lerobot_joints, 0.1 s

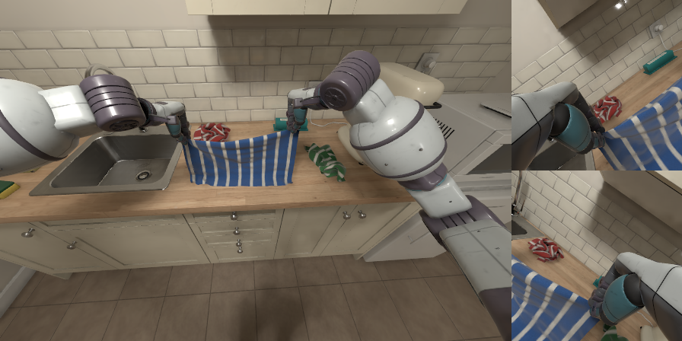R joints 70 42 -31 125 38 -92 39, 703 -177 1146, 24 3 -97, 96 15 24, 0, tips 20 46 153, 30 57 153, 5 60 154. L joints 114 62 -90 126 45 -64 67, 705 191 1122, 26 -4 -97, -96 13 -26, 0, tips 21 -43 155, 29 -60 154, 6 -59 154. Torso joints 485. Base. Head -5 45. Camera 194 -7 1451, 70 -6 -71, -9 -100 0
{"right_j1.pos": 70.0, "right_j2.pos": 42.0, "right_j3.pos": -30.6, "right_j4.pos": 125.5, "right_j5.pos": 38.5, "right_j6.pos": -92.1, "right_j7.pos": 39.2, "right_grip.pos": 0, "right_thumb_x.pos": 19.9, "right_thumb_y.pos": 46.1, "right_thumb_z.pos": 153.2, "right_index_x.pos": 30.0, "right_index_y.pos": 57.1, "right_index_z.pos": 152.9, "right_middle_x.pos": 5.5, "right_middle_y.pos": 60.3, "right_middle_z.pos": 153.8, "left_j1.pos": 114.0, "left_j2.pos": 62.1, "left_j3.pos": -89.7, "left_j4.pos": 125.9, "left_j5.pos": 45.4, "left_j6.pos": -64.1, "left_j7.pos": 66.7, "left_grip.pos": 0, "left_thumb_x.pos": 20.8, "left_thumb_y.pos": -43.0, "left_thumb_z.pos": 154.6, "left_index_x.pos": 29.4, "left_index_y.pos": -59.8, "left_index_z.pos": 153.9, "left_middle_x.pos": 6.2, "left_middle_y.pos": -58.9, "left_middle_z.pos": 154.0, "t1.pos": 484.6, "forward.pos": 0.0, "left.pos": 0.0, "turn_left.pos": 0.0, "pan.pos": -4.9, "tilt.pos": 45.0}

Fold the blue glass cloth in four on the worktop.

{"right_j1.pos": 70.1, "right_j2.pos": 41.2, "right_j3.pos": -31.5, "right_j4.pos": 122.7, "right_j5.pos": 37.7, "right_j6.pos": -91.1, "right_j7.pos": 38.5, "right_grip.pos": 0, "right_thumb_x.pos": 23.1, "right_thumb_y.pos": 60.6, "right_thumb_z.pos": 148.8, "right_index_x.pos": 28.9, "right_index_y.pos": 51.4, "right_index_z.pos": 150.6, "right_middle_x.pos": 6.0, "right_middle_y.pos": 56.6, "right_middle_z.pos": 151.8, "left_j1.pos": 114.2, "left_j2.pos": 60.6, "left_j3.pos": -91.4, "left_j4.pos": 123.2, "left_j5.pos": 45.4, "left_j6.pos": -63.0, "left_j7.pos": 66.8, "left_grip.pos": 0, "left_thumb_x.pos": 23.0, "left_thumb_y.pos": -62.9, "left_thumb_z.pos": 148.8, "left_index_x.pos": 28.9, "left_index_y.pos": -51.1, "left_index_z.pos": 150.4, "left_middle_x.pos": 6.5, "left_middle_y.pos": -55.6, "left_middle_z.pos": 152.3, "t1.pos": 484.1, "forward.pos": 0.1, "left.pos": 0.0, "turn_left.pos": 0.0, "pan.pos": -4.9, "tilt.pos": 45.0}
